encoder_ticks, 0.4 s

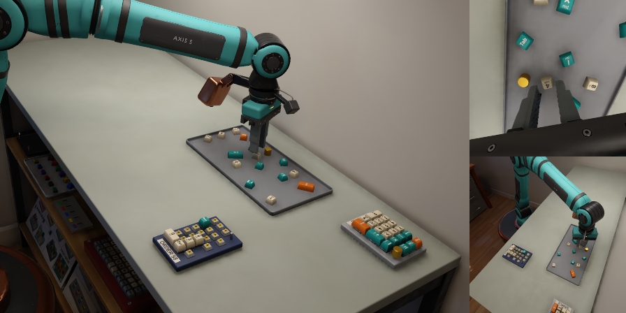R joints 19 15 88 0 77 -138, 767 -241 40, 0 0 -100, -87 -49 0, 24. Camera 138 -1164 658, 45 73 -51, 87 -48 8
2261,2218,3045,2045,2926,474,24

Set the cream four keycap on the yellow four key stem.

2262,2222,3057,2046,2909,455,24
